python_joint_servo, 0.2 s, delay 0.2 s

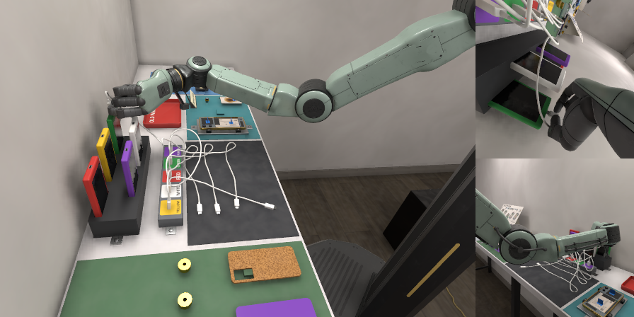R joints -25 41 60 78 -58 -156, 735 510 182, 71 69 -15, -69 72 6, 0, tips 22 48 129, 24 74 130, 8 54 76, -14 51 67. Torso joints 623. Base. Camera 107 832 532, 44 -66 -61, -79 -61 9
arm.servo_j([-0.428, 0.713, 1.042, 1.353, -1.019, -2.729])
arm.gripper.move(0.000)
arm.move_thumb(0.022, 0.048, 0.129)
arm.move_index(0.024, 0.074, 0.130)
arm.move_middle(0.008, 0.054, 0.076)
arm.move_ring(-0.014, 0.051, 0.067)
torso.move(0.623)
base.move(0.000, 0.000, 0.000)

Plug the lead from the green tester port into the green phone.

arm.servo_j([-0.428, 0.711, 1.055, 1.347, -1.022, -2.716])
arm.move_thumb(0.023, 0.051, 0.126)
arm.move_index(0.025, 0.069, 0.128)
